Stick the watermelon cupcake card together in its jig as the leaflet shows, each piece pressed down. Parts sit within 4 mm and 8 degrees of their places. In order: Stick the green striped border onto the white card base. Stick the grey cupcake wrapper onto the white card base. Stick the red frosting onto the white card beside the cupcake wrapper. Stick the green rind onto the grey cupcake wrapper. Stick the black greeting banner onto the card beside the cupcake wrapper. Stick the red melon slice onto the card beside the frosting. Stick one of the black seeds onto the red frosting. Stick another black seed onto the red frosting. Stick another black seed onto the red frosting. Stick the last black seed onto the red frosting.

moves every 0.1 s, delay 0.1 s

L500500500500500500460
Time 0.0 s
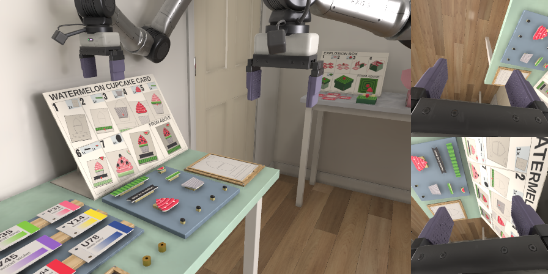C519 R431532453500600500415500553094e452514527 L532533384500600500415500553094e607497413

R501500497 L499501502500499500460
R502500493e497497496 L496503505500499500460
R505500486e493493492 L492507511500498500500
R507499479e492491486 L488512518500496500500
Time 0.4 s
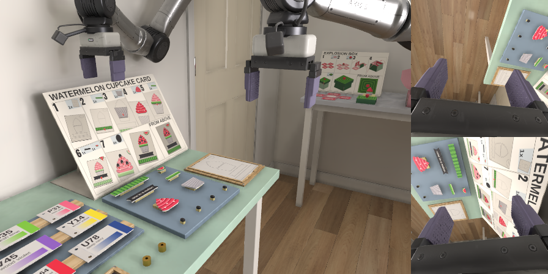C519 R432533451500600500415500553094e451514526 L531534385500600500414500552090e607498414

R511499471e490487480 L484518524500495500460
R514500464e489483474 L480524530500494500462
R514500461e497485468 L478529533500493500500
R515499460 L478532533500493500500
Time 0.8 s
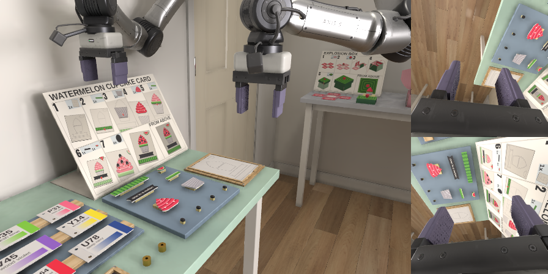C519 R437532437500600500415500553094e447508517 L523542397500600500410500544054e602503418

R516500459 L479534533500493500500
R515500459 L478537533500493500500
R515499459 L477540533500493501500
R515499459 L477543534500493501500
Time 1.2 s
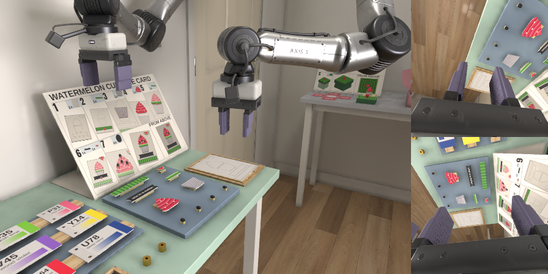C519 R444532420500600500415500553094e452503501 L513558411501600500406500534038e594511428

R516499459 L478546534500493500500
R515500460 L478549533499493500500
R514500463 L480546530499494500500
R511500469 L483540526500495501500
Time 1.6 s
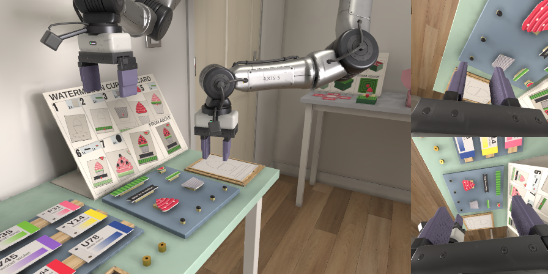C519 R451532402500600500415500553094e459494485 L504579425501600500403501524038e583518440

R508499477 L488531518500496501500
R506499485 L492521512500497500500
R503500492 L496511507
R501500497
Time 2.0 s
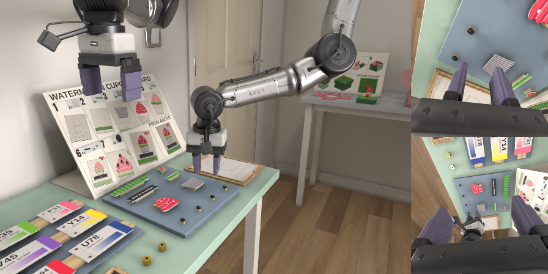C519 R454532393500600500415500553094e465486475 L499591433501600500402500519038e575520448

hold
hold
hold
B503500495
B509500483
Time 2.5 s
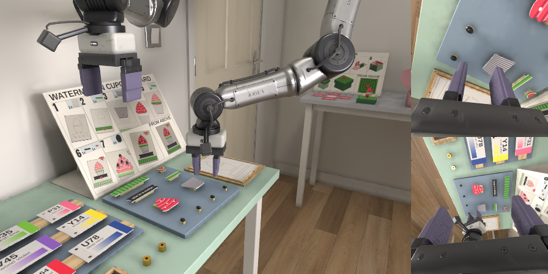C519 R454532393500600500415500553094e466485474 L499591433500600500402500519038e575520449

B517500467
B526501453
B532502441
B536503434
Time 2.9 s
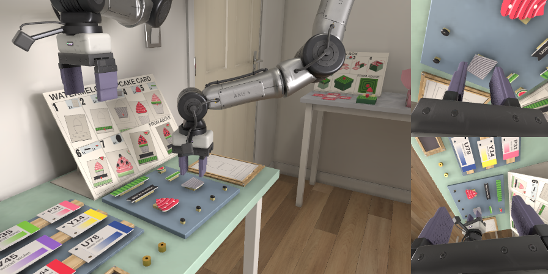C519 R439532397500600500420500560094e458485476 L487591433500600500404500528038e564520442

B537505432
B535507434
B531508440
B525507451
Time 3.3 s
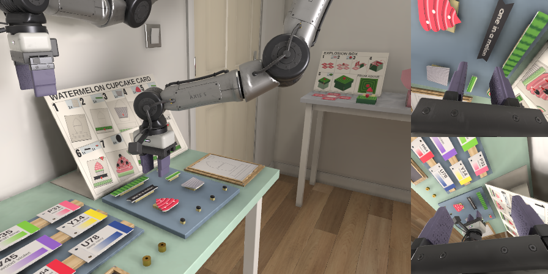C519 R409532408500600500434500575094e443485483 L463591434500600500411500546038e540520427

B518505465
B509504481
hold
hold
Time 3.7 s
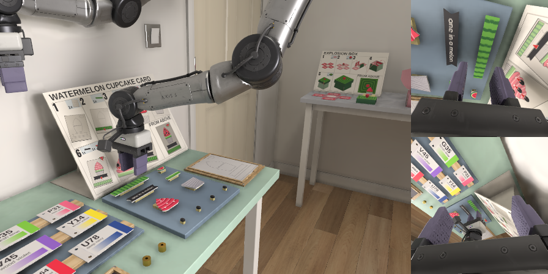C519 R394532417500600500443500582094e437485487 L450591436500600500417500556038e527520421

hold
hold
hold
hold
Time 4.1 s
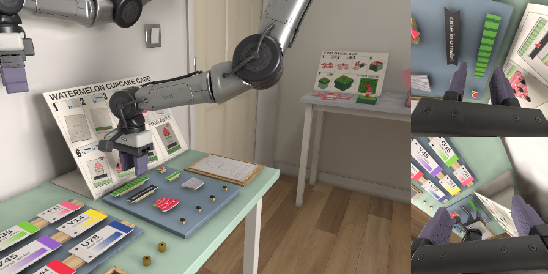C519 R394532417500600500442500582094e437485487 L451591436500600500417500556038e527520421

hold
L497507498
L494514496
L492516496
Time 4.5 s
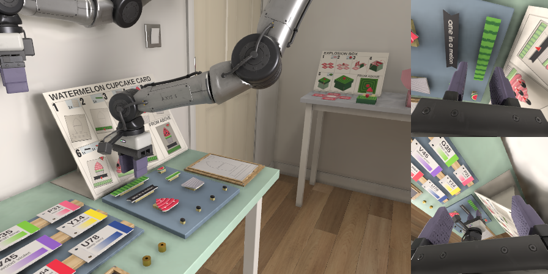C519 R395532417500600500442500582094e437485487 L450593436500600500417500556038e526519421

L493515495
L496513497
L499511499500501500494
L500507501
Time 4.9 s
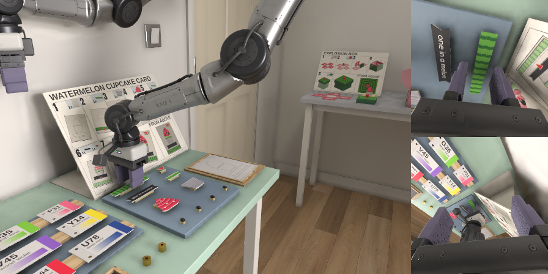C519 R394532417500600500442500582094e437485487 L448599434500600500417500556038e521517425

L500504500500500500462
hold
hold
hold
hold
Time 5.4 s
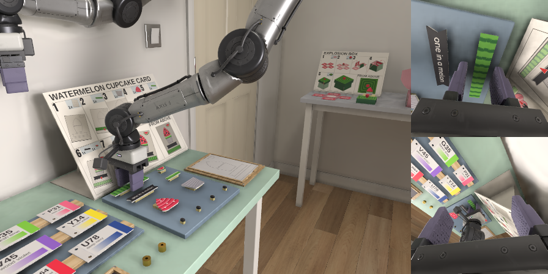C519 R394532417500600500442500582094e437485487 L448601434500600500417500556038e520517426

hold
hold
hold
hold
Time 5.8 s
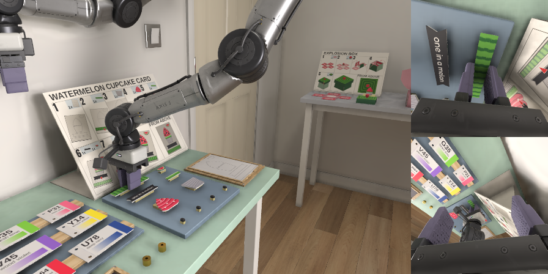C519 R394532417500600500442500582094e437485487 L448601434500600500417500556019e520517426

hold
L502495501
L506489502
L517485505
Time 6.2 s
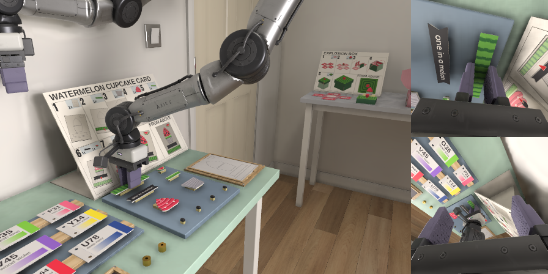C519 R394532417500600500442500582094e437485487 L448599434500600500417500556019e520517425

L530483510500499500500
L544486515
L553489518500499500500e553514489
L557492520e554511491
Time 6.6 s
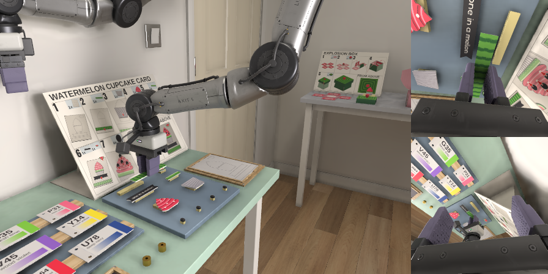C519 R394532417500600500442500582094e437485487 L463593439500600500417500556019e536523421

L558495520500499499500e553508495
L559498520e552506498
L559500520500499500500e551503500
L559502520500498500500e550500501
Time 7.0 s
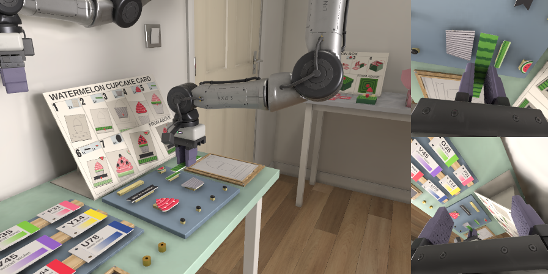C519 R394532417500600500442500582094e437485487 L488590448500600500416500555019e559527418

L558503520e548497502
L558505520e546495503
L556507519500499500500e544493504
L548508516e536493504
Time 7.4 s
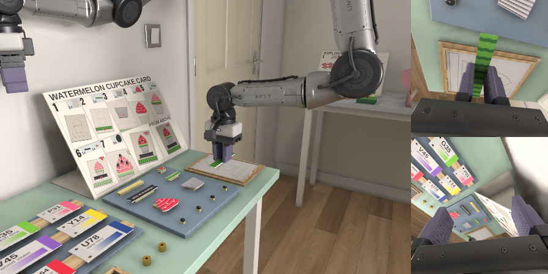C519 R394532417500600500442500582094e437485487 L513592457500600500415500553019e581526419

L537509513e526494504
L523509508
L512508505
L504505502
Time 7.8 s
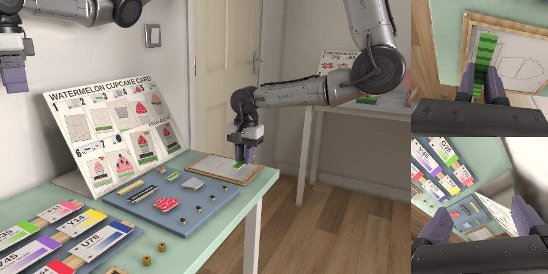C519 R394532417500600500442500582094e437485487 L528596462500600500415500552019e593523421

L501502500
hold
hold
L500500500
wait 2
L502510500
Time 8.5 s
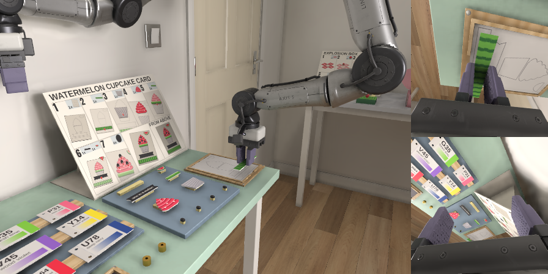C519 R394532417500600500442500582094e437485487 L528597462500600500415500552019e593523421

L503519500
L502517500
L500510500501500500510
L500505500501500500507
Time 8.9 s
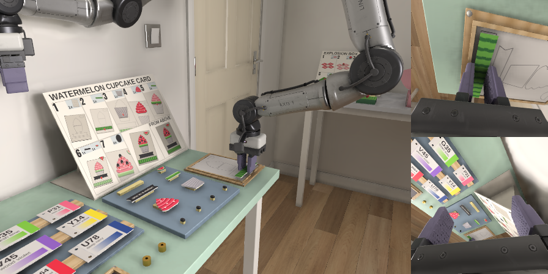C519 R394532417500600500442500582094e437485487 L529603462500600500415500552019e592524423

hold
hold
hold
hold
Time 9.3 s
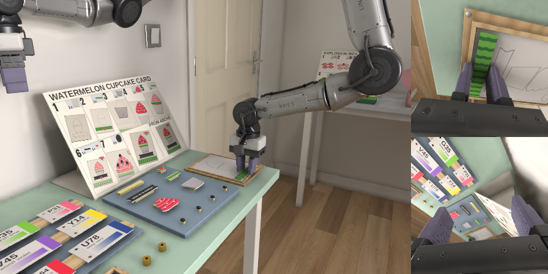C519 R394532417500600500442500582094e437485487 L529604462500600500415500552026e592524423

hold
hold
L500497500
L500494500500500500474
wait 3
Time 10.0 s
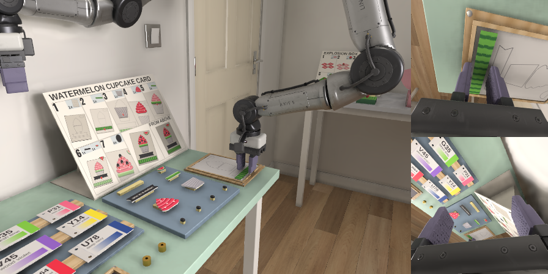C519 R394532417500600500442500582094e437485487 L529602462500600500415500552025e593524422

hold
hold
hold
L499503500
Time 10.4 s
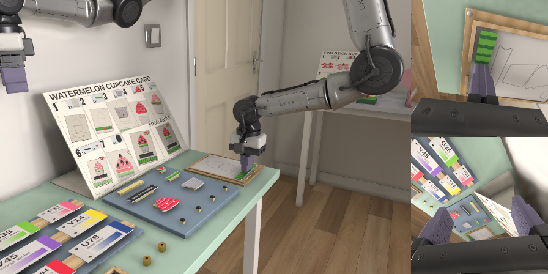C519 R394532417500600500442500582094e437485487 L529602462500600500415500552000e593524422

L500505500
L500505500
hold
hold
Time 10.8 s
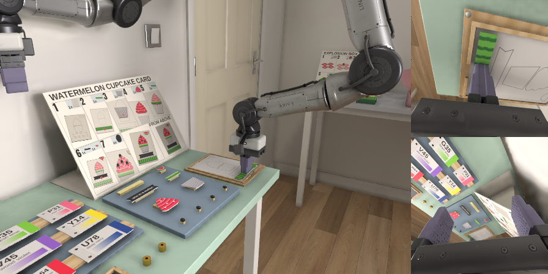C519 R394532417500600500442500582094e437485487 L529603462500600500415500552000e592524423

L500501500
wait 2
L500497500
L499492499500500500540
L495485496500501500540e499499493
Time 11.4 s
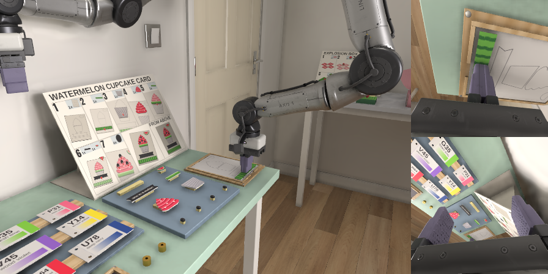C519 R394532417500600500442500582094e437485487 L529602462500600500415500552000e593524423

L489482493500501500540e494499490
L476482485500501500540e486501489
L465484478500501500540e478503488
L457487474500501500540e471504488
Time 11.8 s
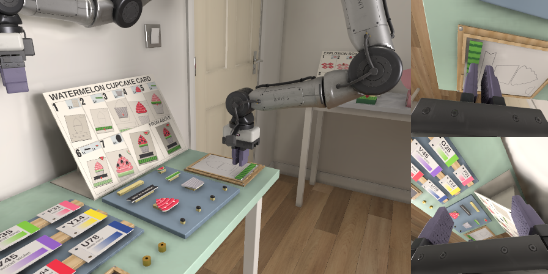C519 R395532417500600500442500582094e437485487 L521595457500600500416500554015e590524419

L455491472500501500540e467503489
L454496472500501500534e464502490
L455499472e464501491
L461502476
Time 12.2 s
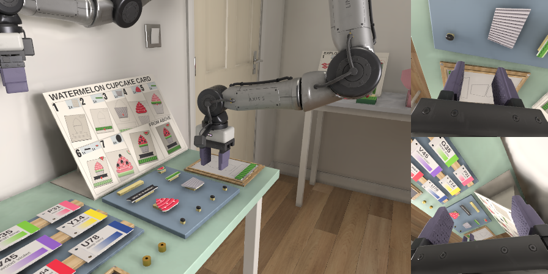C519 R394532417500600500442500582094e437485487 L502592445500600500416500555051e576525414

L470505481500501500500
L482507489
L491507494
L497505498
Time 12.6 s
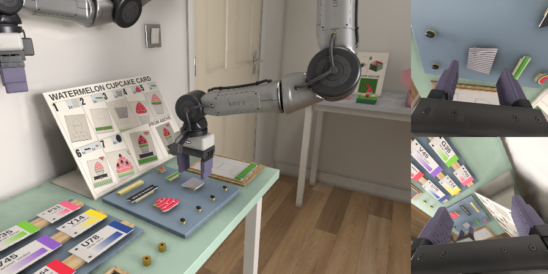C519 R394532417500600500442500582094e437485487 L491594438500600500417500556062e565525412

L499502499
hold
hold
hold
L501506500
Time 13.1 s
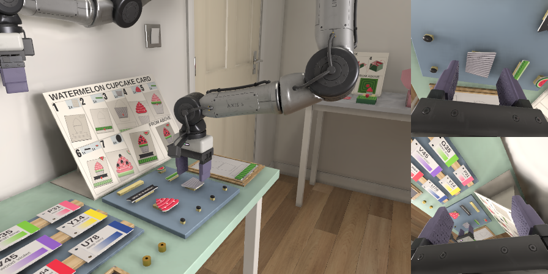C519 R394532417500600500442500582094e437485487 L490595437500600500417500556062e564525412

L500512499500501500500
L500513499
L500510500500500500494
L500507500
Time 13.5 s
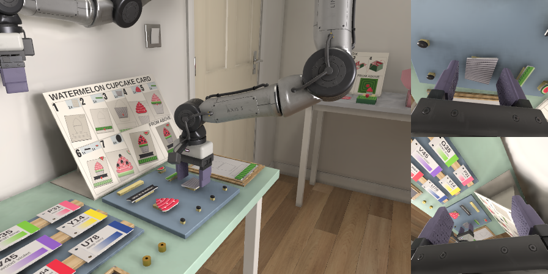C519 R394532417500600500442500582094e437485487 L490599437500600500417500556062e563525413

L500505500500500500460
L500502500500500500460
L500500500500500500460
L500500500500500500460
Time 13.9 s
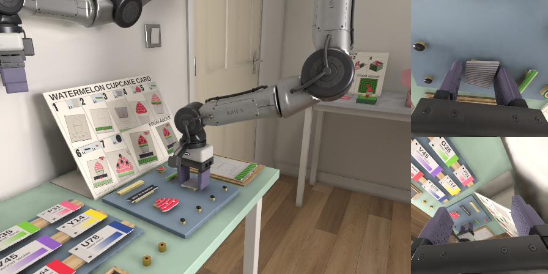C519 R394532417500600500442500582094e437485487 L490601437500600500417500556049e563526414

L500500500500500500460
L500500500500500500490
L500500500500500500490
L500500500500500500490
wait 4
L501494501
L503488504
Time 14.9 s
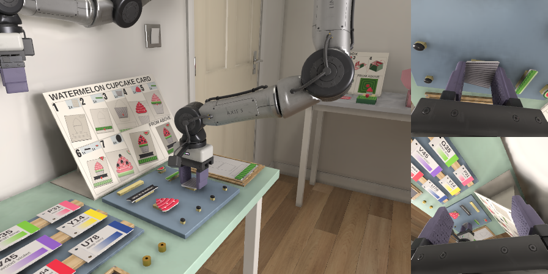C519 R394532417500600500442500582094e437485487 L490601437500600500417500556043e563526414

L510484513500499500500
L518484523e516501503
L526488534499499500500e520502509
L532493542500499500500e523504517
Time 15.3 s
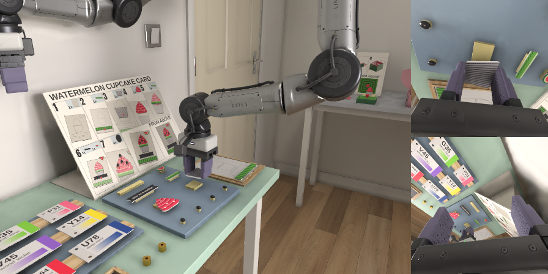C519 R394532417500600500442500582094e437485487 L494595443500600500417500555043e567526414

L535499547500498500500e524504522
L534505546500498500500
L528509538
L521512529
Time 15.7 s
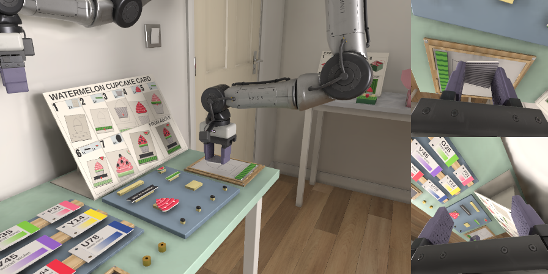C519 R394532417500600500442500582094e437485487 L508594462500600500415500553043e577527423

L513512517500499500500
L506510509
L502506502
L501502500
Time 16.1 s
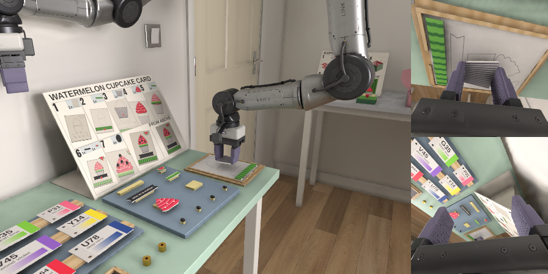C519 R394532417500600500442500582094e437485487 L515599471500600500415500552043e581528429

hold
hold
hold
L500506500
L500511500
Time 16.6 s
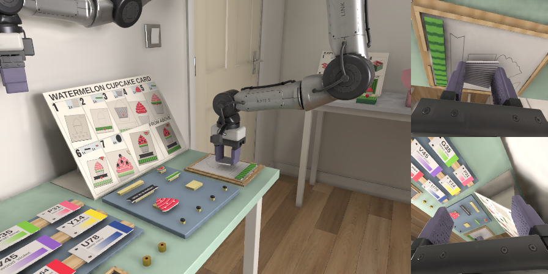C519 R394532417500600500442500582094e437485487 L515599471500600500415500553043e581528429

L500511500
L500508500500500500510
L500504500500500500507
hold
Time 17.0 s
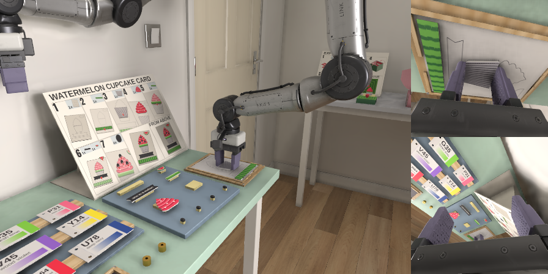C519 R394532417500600500442500582094e437485487 L515604471500600500415500553043e580528431

hold
hold
hold
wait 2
L500497500
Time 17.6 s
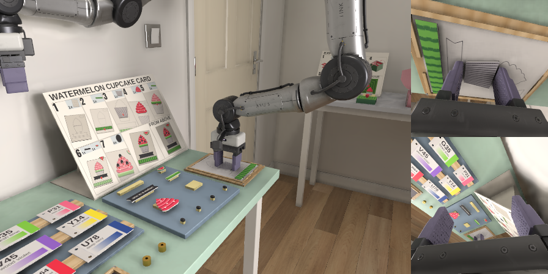C519 R394532417500600500442500582094e437485487 L515604471500600500415500553050e580528431

L500493500500500500470
hold
hold
L500500500
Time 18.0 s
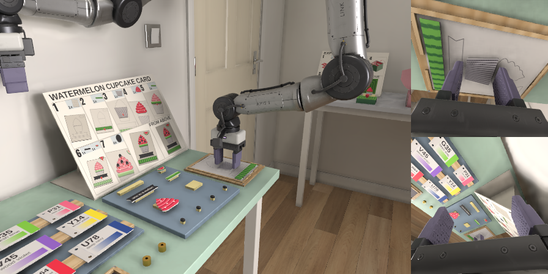C519 R394532417500600500442500582094e437485487 L515602470500600500415500553050e581528430

hold
hold
hold
hold
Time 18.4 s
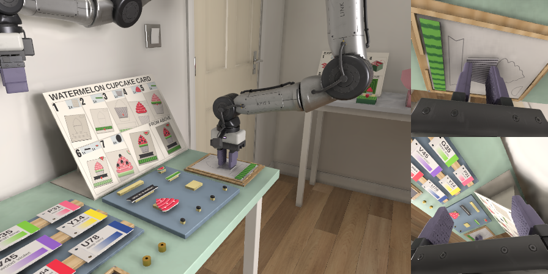C519 R394532417500600500442500582094e437485487 L515602471500600500415500553021e581528430

hold
L500503500
L500505500
L499505500e496500497
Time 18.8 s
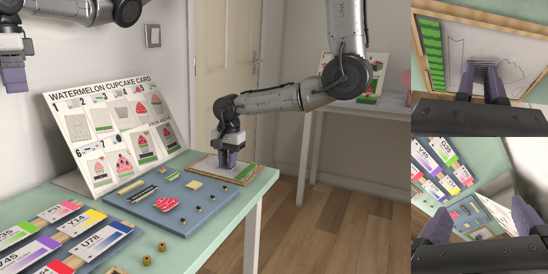C519 R394532417500600500442500582094e437485487 L515603470500600500415500553020e580528430

L499503500e497500497
hold
L500501500
hold
hold
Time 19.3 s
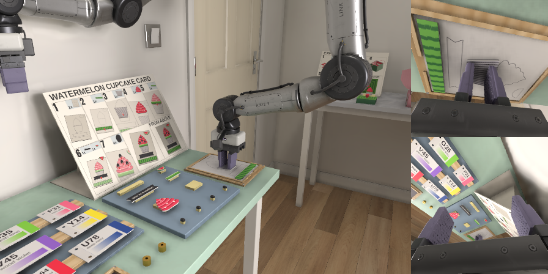C519 R394532417500600500442500582094e437485487 L515603471500600500415500553020e580528430

L500497500
L499492498500502500540
L494486492500508500540
L488482483500517500540
L478482469500526500540
